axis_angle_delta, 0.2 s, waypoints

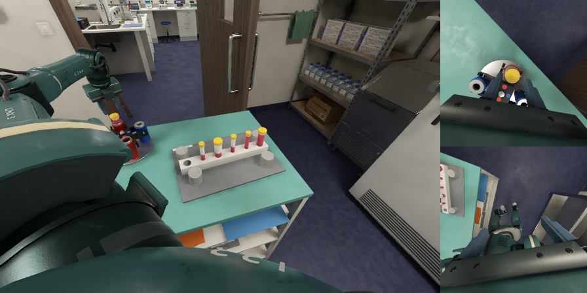R 310 -168 555, 0 0 -100, 0 -100 0, 110. L 257 814 176, 1 26 -97, 100 1 1, 46. Base. Head 42 43. Camera 91 56 549, 54 49 -68, 67 -74 0

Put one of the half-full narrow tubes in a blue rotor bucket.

right position: 0.0 0.0 0.0
left position: 1.0 -2.9 2.1; rotation: -0.33 0.02 -0.94 2.1; gripper: 4.1
base: 0.0 0.0 0.0
head: -0.1 0.0
